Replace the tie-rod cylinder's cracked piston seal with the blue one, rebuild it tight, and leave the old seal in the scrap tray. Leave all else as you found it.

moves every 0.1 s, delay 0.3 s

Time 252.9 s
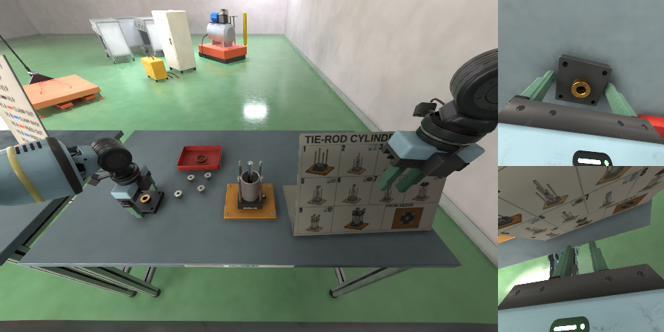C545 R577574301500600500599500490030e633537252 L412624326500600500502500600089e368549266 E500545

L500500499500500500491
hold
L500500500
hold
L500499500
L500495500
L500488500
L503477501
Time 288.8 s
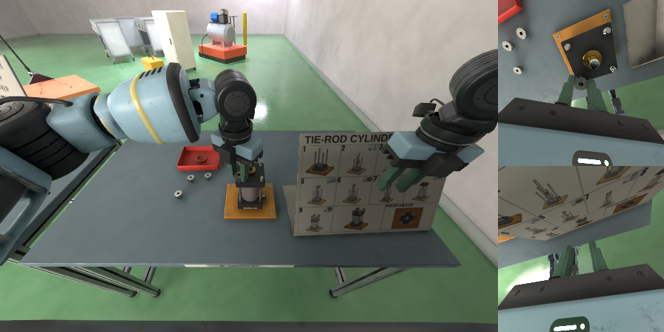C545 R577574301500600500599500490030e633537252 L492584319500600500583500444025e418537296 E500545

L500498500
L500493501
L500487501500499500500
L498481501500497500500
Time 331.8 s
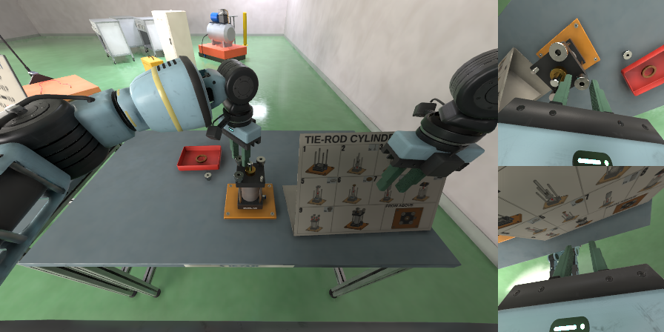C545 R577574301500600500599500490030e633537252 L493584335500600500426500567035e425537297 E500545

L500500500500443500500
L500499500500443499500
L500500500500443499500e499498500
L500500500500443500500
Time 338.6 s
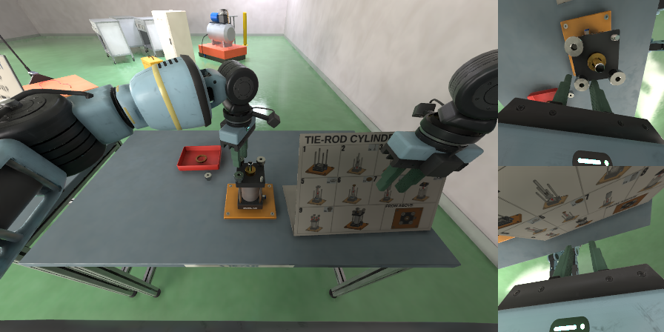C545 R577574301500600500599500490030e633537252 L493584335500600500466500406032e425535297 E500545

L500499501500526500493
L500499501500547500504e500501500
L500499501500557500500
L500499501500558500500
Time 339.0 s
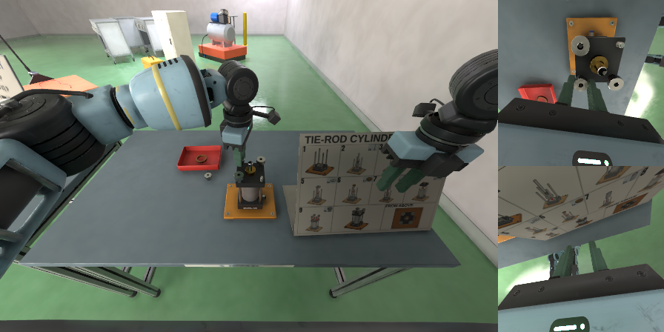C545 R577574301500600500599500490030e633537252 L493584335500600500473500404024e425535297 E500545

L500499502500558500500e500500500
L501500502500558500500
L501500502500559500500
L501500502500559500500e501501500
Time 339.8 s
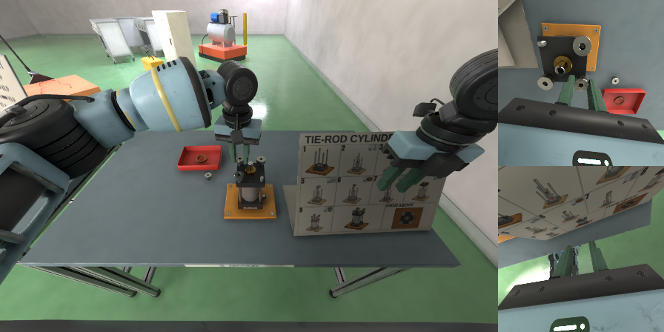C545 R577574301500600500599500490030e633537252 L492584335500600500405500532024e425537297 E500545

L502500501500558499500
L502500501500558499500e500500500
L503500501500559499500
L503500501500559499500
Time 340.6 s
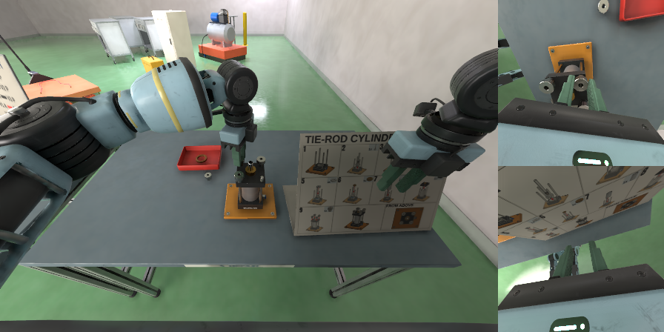C545 R577574300500600500599500490030e633537252 L492584335499600500544500590025e426538297 E500545

L502500500500559500500e501499500
L502500500500558500500
L502500500500554500500
L501500500500535500500
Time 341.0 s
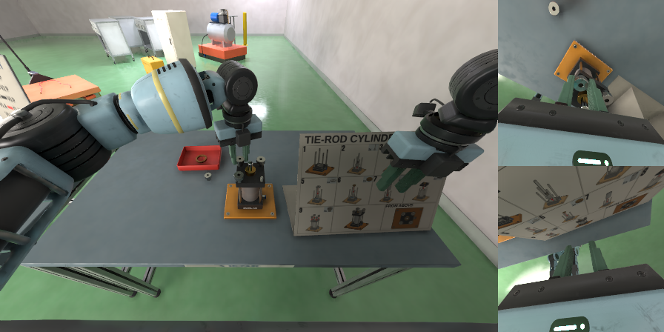C545 R577574301500600500599500490030e633537252 L492584335500600500593500535025e425539297 E500545

hold
L501499500500503500500
hold
hold
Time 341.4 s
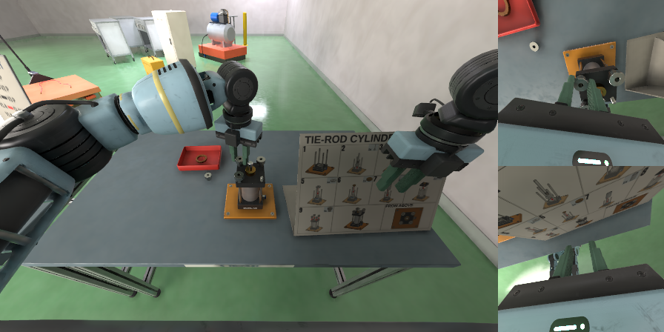C545 R577574301500600500599500490030e633537252 L492585335500600500590500456025e426540297 E500545

L501499500500500500510
hold
hold
hold
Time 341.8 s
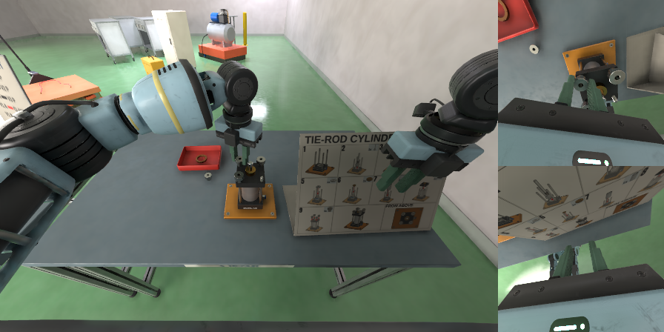C545 R577574301500600500599500490030e633537252 L492585335500600500589500454024e426540297 E500545

L499501500500496500500
L500501500500477500500e500498500
L500500500500455500500
L500499500500445500500
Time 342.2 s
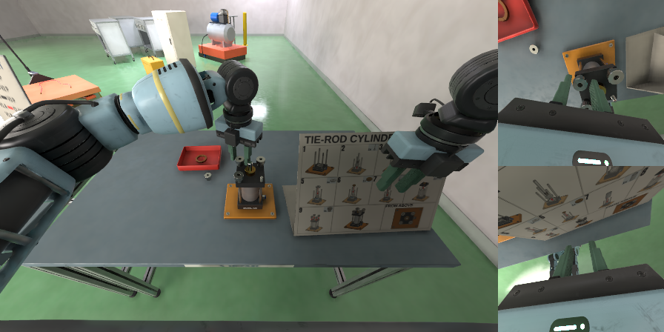C545 R577574301500600500599500490030e633537252 L493584335500600500589500454035e426539297 E500545

L500501500500443500500e500498500
L500501500500443500500
L499500500500443500500
L500499499500443500500e499498499
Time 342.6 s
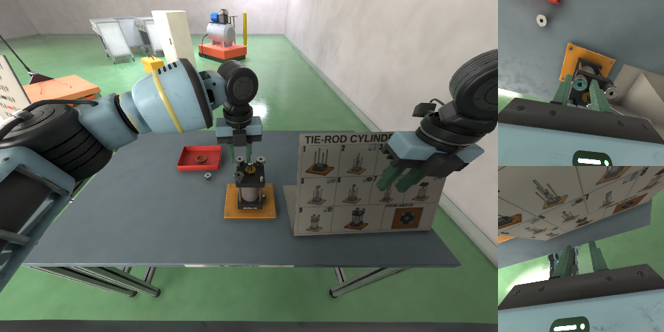C545 R577574301500600500599500490030e633537252 L493584335500600500598500518035e426539297 E500545

L500500500500443500500
L500500500500443500500
L500501500499443500500e498499499
L500500500500443500500
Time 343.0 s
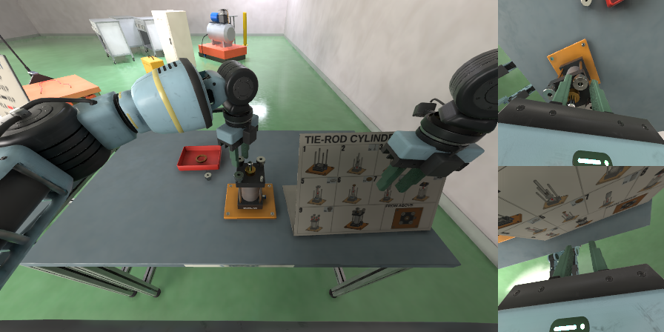C545 R577574301500600500599500490030e633538252 L493584335500600500551500586035e426539297 E500545

L500500500500443500500
L500499500500443500500e500498500
L500500500500443500500
L500500500500443500500e498497499
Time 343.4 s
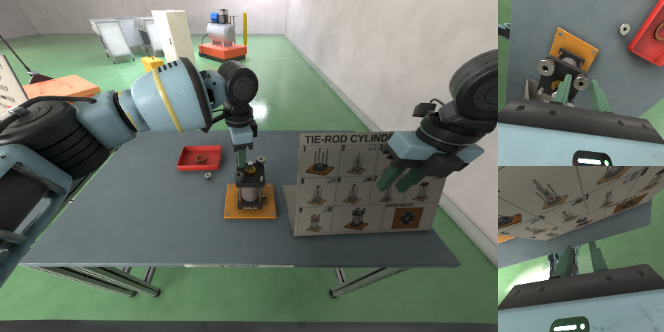C545 R577574301500600500599500490030e633537252 L492584335500600500469500595035e426538297 E500545

L500500500500443500500
L500499500500443500500
L500500500500442500500e499496499
L500500500500442500500
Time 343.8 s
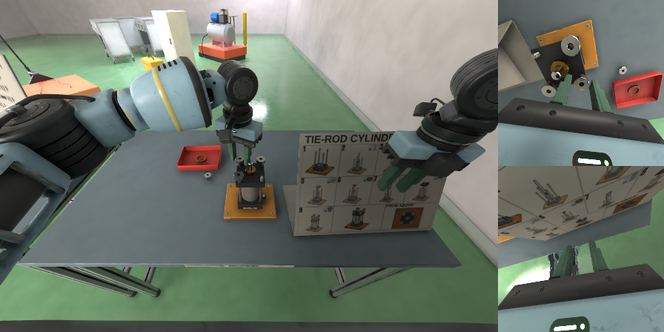C545 R577574301500600500599500490030e633537252 L492584335500600500408500539035e426537297 E500545

L500500500500443500500
L500501500500443500500
L500500500500443500500e500497500
L500500500500446500465
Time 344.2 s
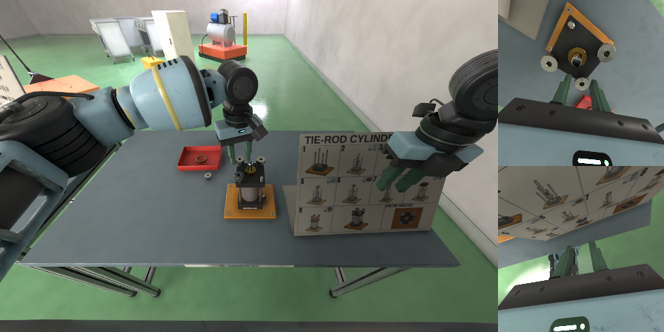C545 R577574301500600500599500490030e633537252 L493584335500600500411500455035e425536297 E500545

L500500500500465500500
L500499500500486500500
hold
L500499501501503500500
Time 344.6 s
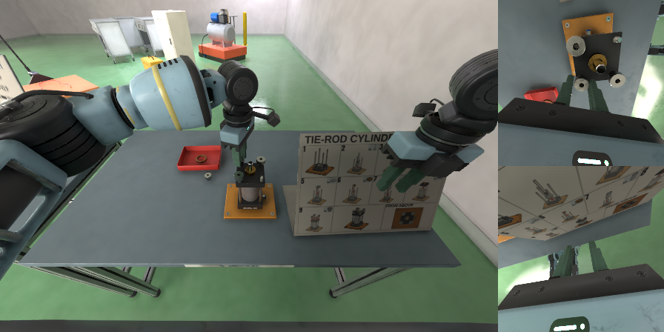C545 R577574301500600500599500490030e633537252 L492584335500600499470499405025e426536297 E500545

L500499501501522500500
L501500501500544500500e501500500
L501500501500555499500
L501500501500558499500
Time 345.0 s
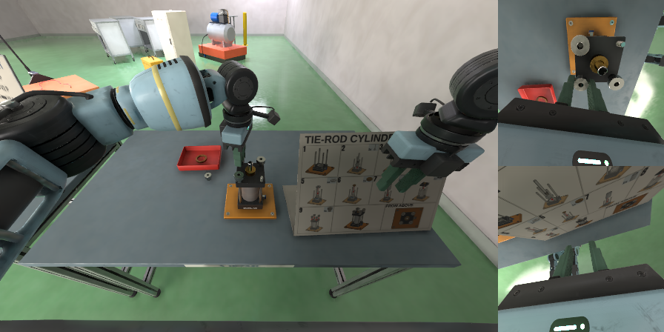C545 R577574301500600500599500490030e633537252 L492584335500600500474500404024e425536297 E500545

L501500501500558500500e501499500
L501500501500558500500
L501500501500558499500
L501500502500558499500
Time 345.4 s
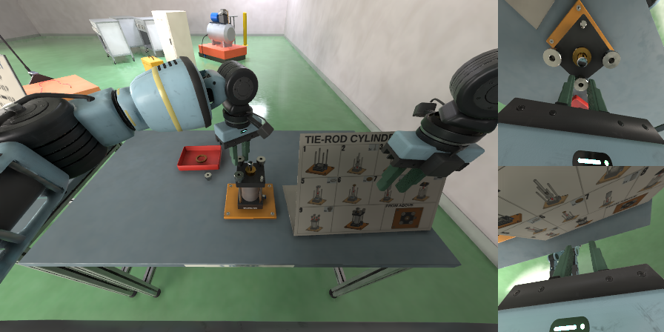C545 R577574301500600500599500490030e633537252 L492584335500600500411500455024e426537297 E500545

L501500502500558500500e501500500
L501500502500558499500
L501500501500558499500
L501500501500558499500
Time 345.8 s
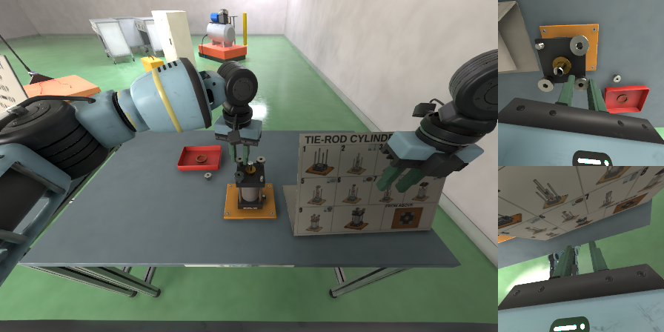C545 R577574301500600500599500490030e633537252 L492585335500600500407500538024e425538297 E500545

L502500501500558499500e500500500
L502500501500558499500
L502500501500558499500
L502500501500558499500e500500500
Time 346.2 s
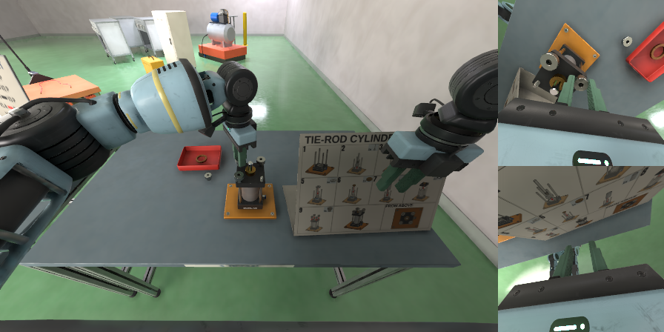C545 R577574301500600500599500490030e633537252 L492585335500600500458500591024e425538297 E500545

L502500501500558500500
L502500501500558500500
L502500500499558500500
L501500500499558500500e501499500
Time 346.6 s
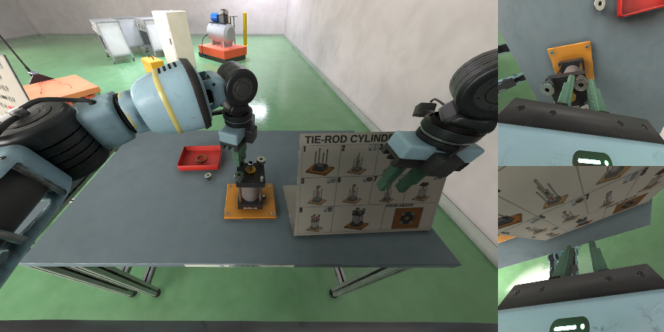C545 R577574301500600500599500490030e633537252 L492585335500600500550500587024e425538297 E500545

L501500500500558500500
L501500500500559500500
L501500500500557500500
L501500500500539500500
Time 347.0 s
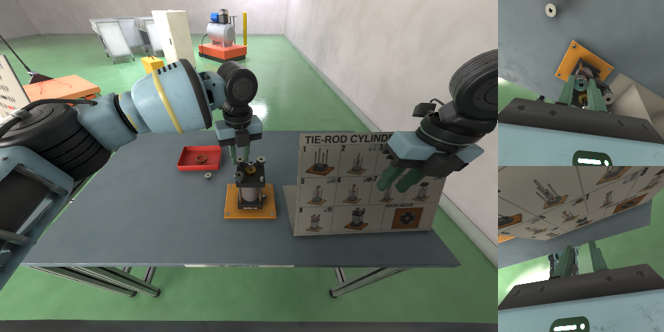C545 R577574301500600500599500490030e633537252 L492585335500600500598500519024e425539297 E500545

L501500500500517500500
hold
hold
L501500500500501500511
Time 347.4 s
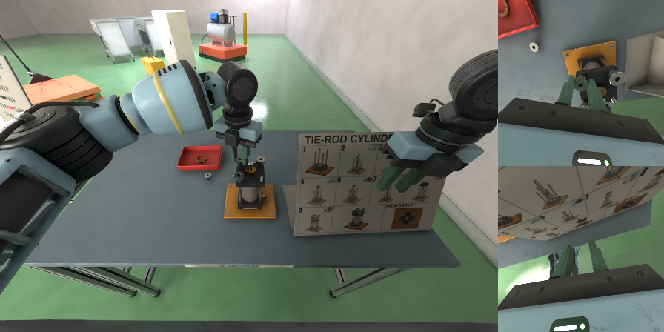C545 R577574301500600500599500490030e633537252 L492585335500600500590500456025e426540297 E500545

hold
L500500500
hold
hold
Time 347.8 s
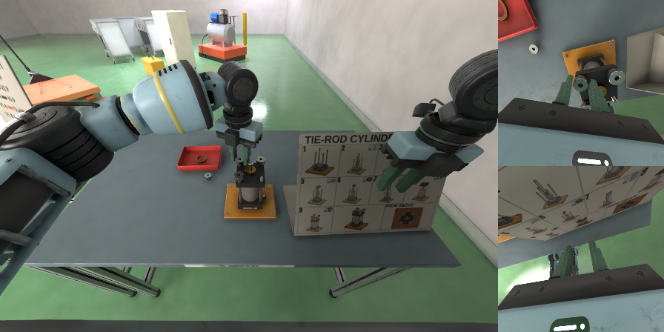C545 R577574301500600500599500490030e633537252 L493585335500600500589500454035e426540297 E500545

L500496500e499494499
L500492500
L499485500500498500500
L499480500500496500500
L498480502500486500500
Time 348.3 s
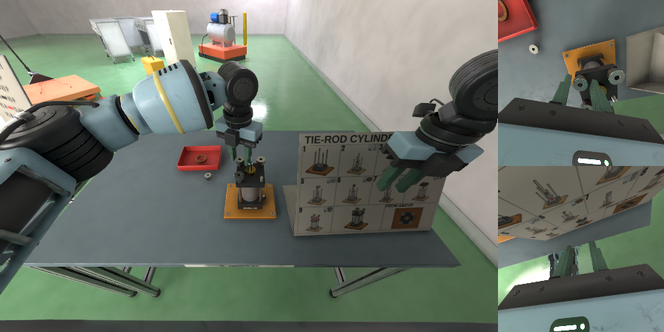C545 R577574301500600500599500490030e633537252 L493584335500600500589500454035e426539297 E500545

L497485503500474500500
L494494505500462500500
L492500506501453500500e495495499
L489505507501448500500
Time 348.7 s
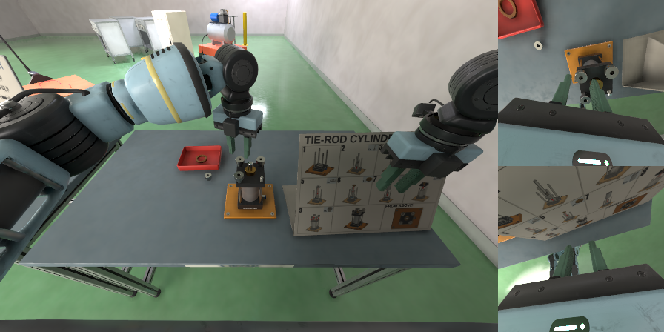C545 R577574301500600500599500490030e633537252 L492577336500600500593500463035e426535297 E500545

L487507507501447500500
L485511507500447500500
L482514508500447501500e490505499
L478518509500447501500e487504498
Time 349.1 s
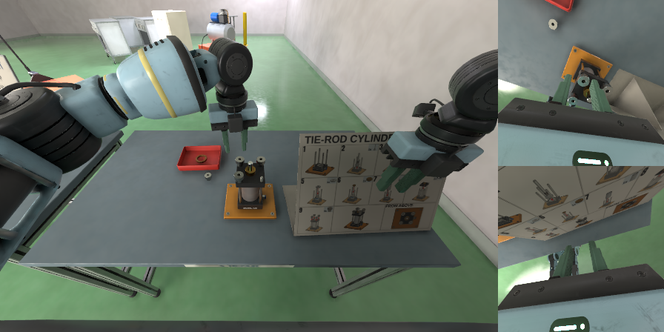C545 R577574301500600500599500490030e633537252 L489576338500600501596500527035e424534297 E500545

L475521510500447501500
L471526512500447500500
L468530514500447500500
L468531516501448500500e483514496
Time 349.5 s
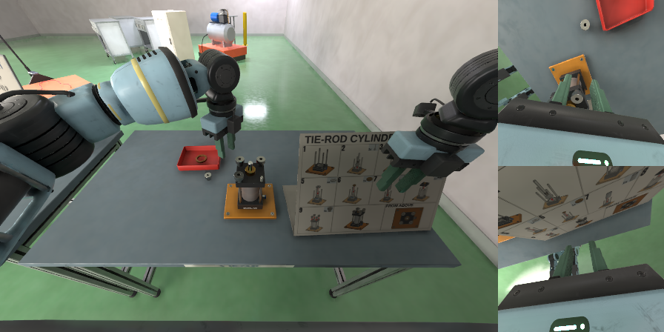C545 R577574301500600500599500490030e633537252 L481582341498600501548500588035e420536296 E500545

L469532517501449499500e486514497
L475533515501458499500e490516497
L482532511501470499500e494516498
L490527506501483500500
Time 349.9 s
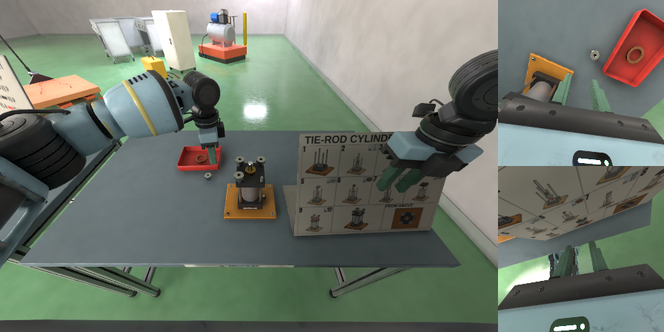C545 R577574301500600500599500490030e633537252 L468594348498600500471500596035e413543295 E500545

L496519503500493500500
L499509501
L500503500500500500500
hold
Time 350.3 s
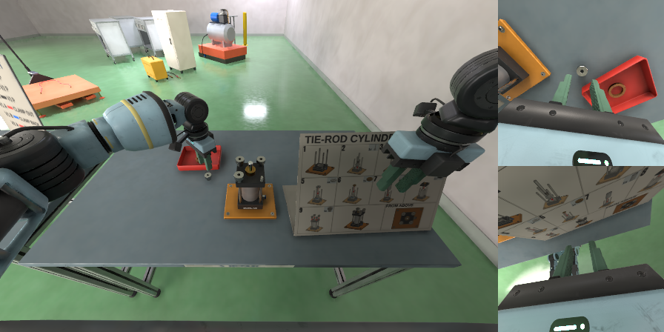C545 R577574301500600500599500490030e633537252 L460607353500600500430500571035e410549294 E500545

hold
hold
L500506500
L500514499
L500521499
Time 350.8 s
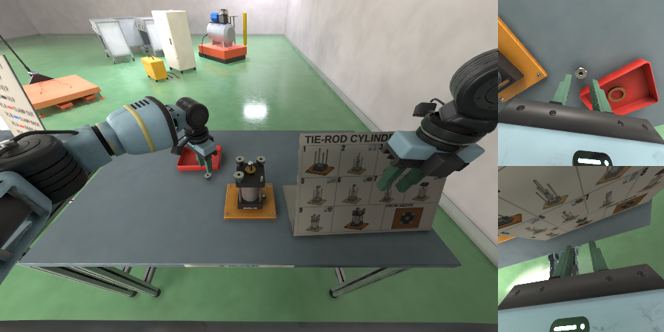C545 R577574301500600500599500490030e633537252 L460610353500600500429500570035e410550294 E500545

L500524500
L500521500
L500513500
L500506500
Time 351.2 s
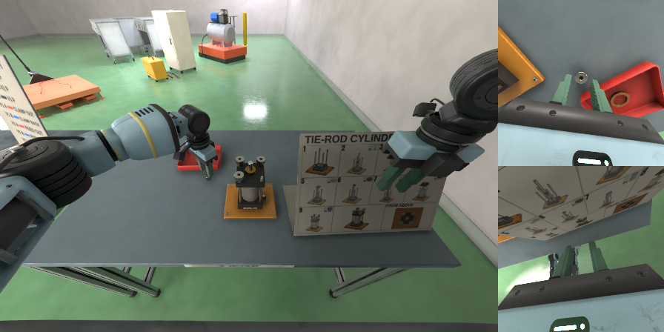C545 R577574301500600500599500490030e633537252 L460615353500600500429500570035e410553294 E500545

hold
hold
L500500500500500500482
hold
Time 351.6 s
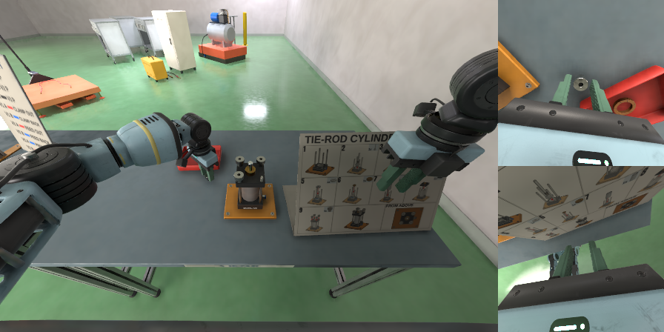C545 R577574301500600500599500490030e633537252 L460621353500600500429500570035e411557294 E500545

hold
hold
hold
hold
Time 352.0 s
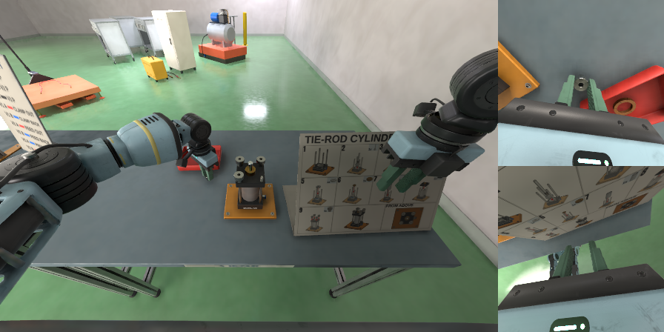C545 R577574301500600500599500490030e633537252 L460621353500600500429500570024e411557294 E500545

L500495500500500500504
L501488500
L502477499500498500500e498486501
L504468496500495500500e497481501
L509461492499487501500e499480501
L515459486498479501500e502480502
L521457480499473501500e501479501
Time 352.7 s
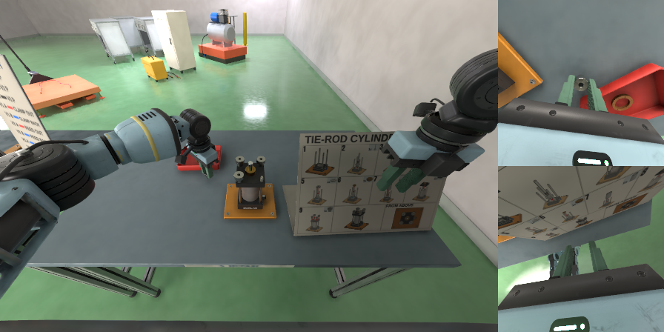C545 R577574301500600500599500490030e633537252 L460616353500600500428500570024e411554294 E500545

L525455476500469500500e500479500
L526457474502468499500e499480499
L527458473503468499500e503479500
L529460472504467499500e506478500
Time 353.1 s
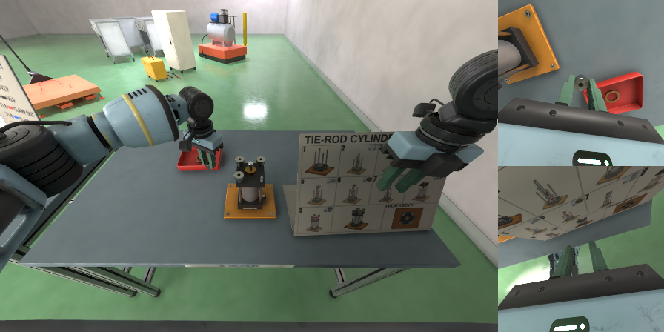C545 R577574301500600500599500490030e633537252 L466599347499600499412500547024e410545294 E500545

L532464470505467500500e512479501
L536469470504468500500e520478502
L539476472502468500500
L543489476500471500500
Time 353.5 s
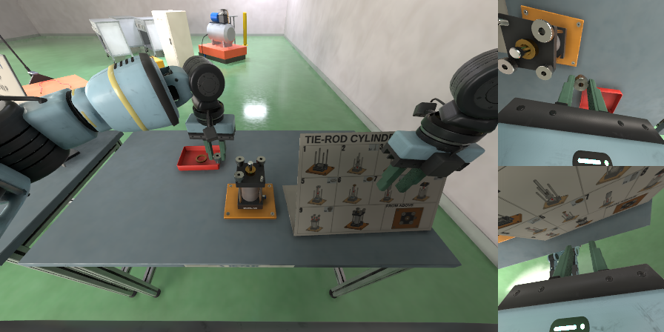C545 R577574300500600500599500490030e633537252 L477580335500600503400500500024e411535294 E500545

L545501481497475499500
L539512488495482497500
L529518494496488496500
L515516498497494497500
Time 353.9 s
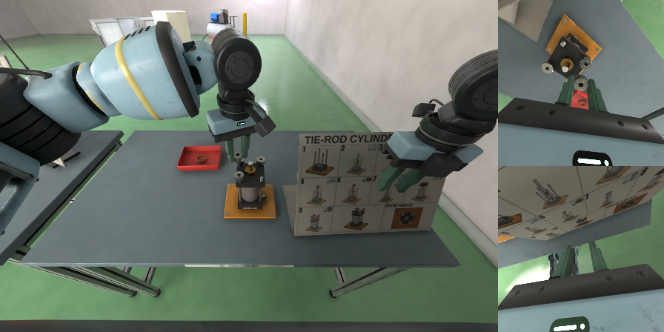C545 R577574301500600500599500490030e633537252 L491571324497600507409500460024e423528296 E500545

L505511500
L501505500
hold
L500500500
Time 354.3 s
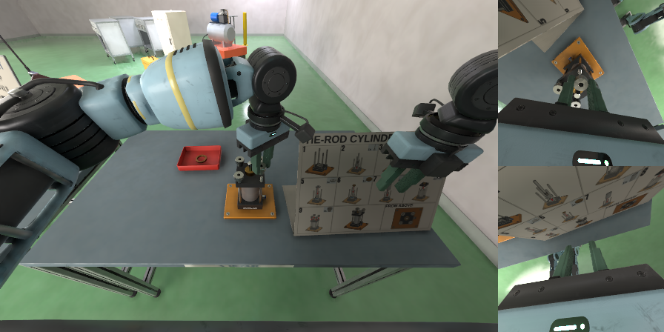C545 R577574301500600500599500490030e633537252 L507577319499600500421499439024e433532297 E500545

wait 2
L500501500
L501503500
L502505500500499500500
L502505500500493500500e502498500
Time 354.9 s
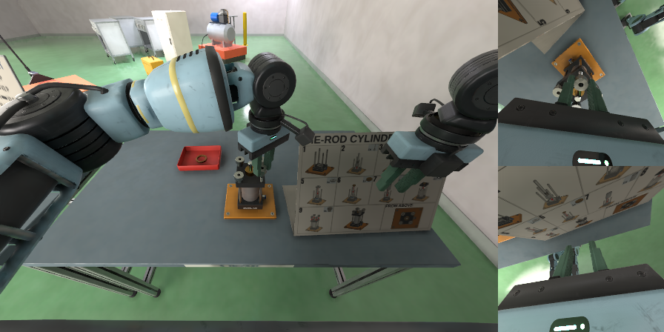C545 R577574301500600500599500490030e633537252 L507578319500600500421500439024e433533297 E500545

L501504500500486500500
L500503500500482500500
L500504499500481500500
L500504500500481500500
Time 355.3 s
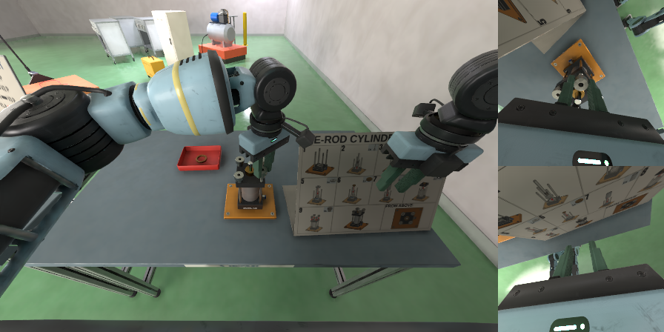C545 R577574301500600500599500490030e633537252 L507580319500600500424500435024e434533297 E500545

L500505500500483500500
L500505500500489500500
L500504499
L500504499
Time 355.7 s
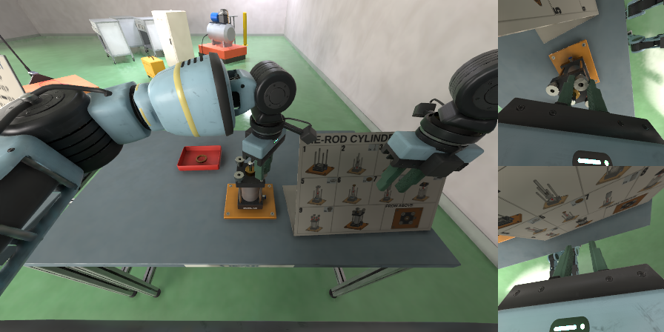C545 R577574301500600500599500490030e633537252 L508581319500600500445500417024e434534297 E500545

L501504500
hold
hold
hold
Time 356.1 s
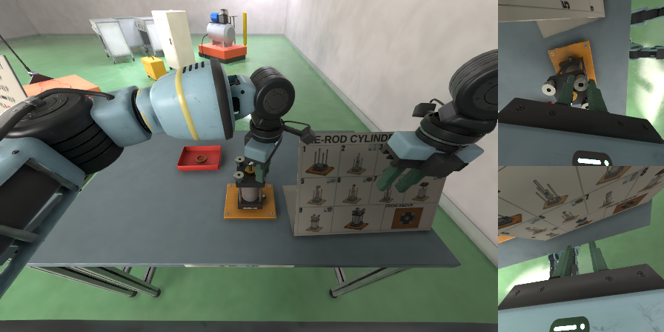C545 R577574301500600500599500490030e633537252 L507584319500600500453500412025e433535297 E500545

L500501500500524500500
L500501500500547500500e499501500
L500501501500557500500
L500501501500558500500
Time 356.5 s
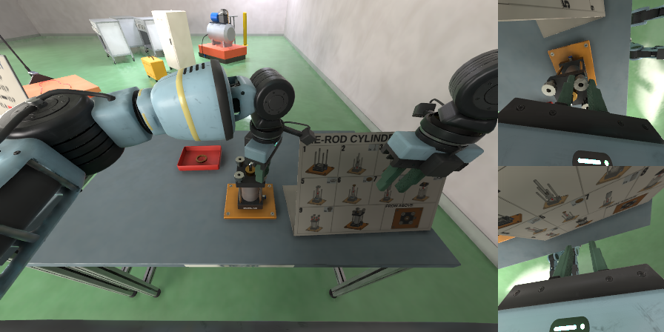C545 R577574301500600500599500490030e633537252 L507584319500600500450500414024e434535297 E500545

L500501501500557500500e499502500
L500501501500557500500
L500501501500558500500
L500501501500558500500
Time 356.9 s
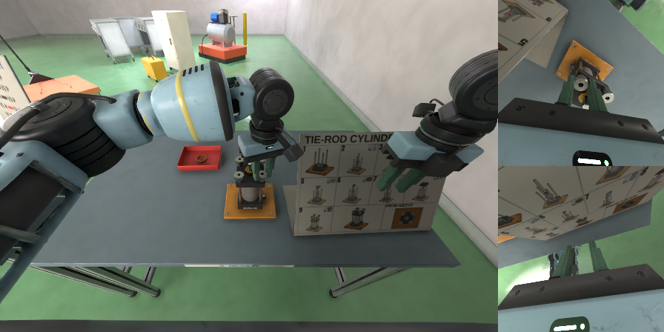C545 R577574301500600500599500490030e633537252 L507584319500600500402500479024e433536298 E500545

L500501501500557500500e500501500
L501501501500557500500
L501501501500558500500
L501501501500558500500
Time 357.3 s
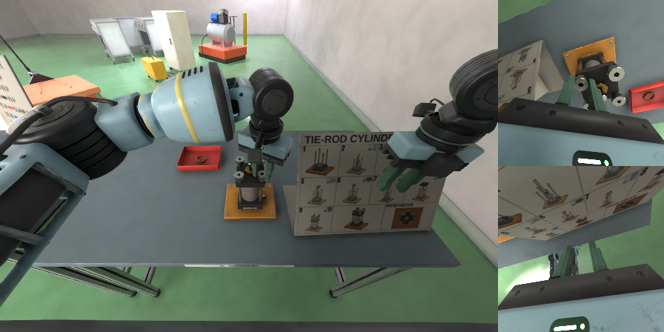C545 R577574301500600500599500490030e633537252 L507584319500600500420500560024e433538298 E500545

L501501500500557500500e500500500
L501501500500557500500
L501501500500557500500
L501501500500557500500
